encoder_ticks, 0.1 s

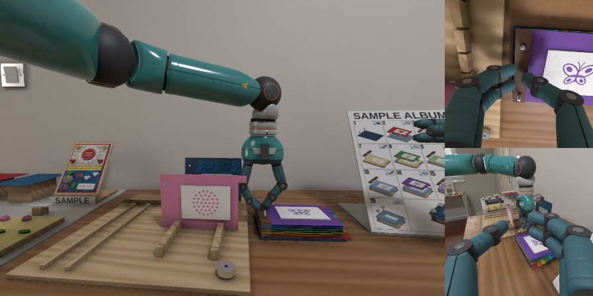R joints 90 22 2 29 106 -99 5, 637 -15 213, -21 98 0, 98 21 0, 26, tips 0 -22 146, 12 21 147, -12 21 147. L joints 103 61 -79 76 -87 82 -19, 607 258 56, 1 1 -100, 55 -84 -1, 6, tips 0 12 144, 12 -11 146, -12 -11 146. Torso joints 400. Base. Head 36 4. Camera 173 53 213, 81 58 -8, 58 -81 0
3074,2295,2073,2374,3257,922,2099,26,0,-22,146,12,21,147,-12,21,147,3224,2746,1146,2917,1064,2982,1834,6,0,12,144,12,-11,146,-12,-11,146,400,0,0,2048,2452,2098

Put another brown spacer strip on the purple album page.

3074,2295,2073,2374,3257,922,2099,27,0,-23,146,12,21,147,-12,21,147,3248,2755,1155,2919,1076,3013,1871,13,0,15,145,12,-14,146,-12,-14,147,400,0,0,2048,2452,2098
